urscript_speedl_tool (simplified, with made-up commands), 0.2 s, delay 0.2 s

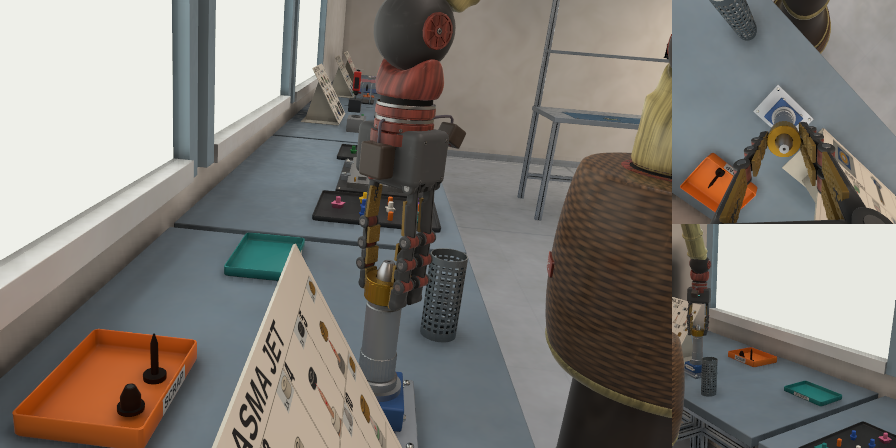R 81 273 635, 0 100 0, 66 0 -75, 48. Camera 460, 2 31 95, 100 -8 0

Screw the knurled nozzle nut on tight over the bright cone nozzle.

speedl(in_tool([0.001, 0.000, 0.002, 0.00, -0.01, 2.24]), a=5)
rq_move(180)
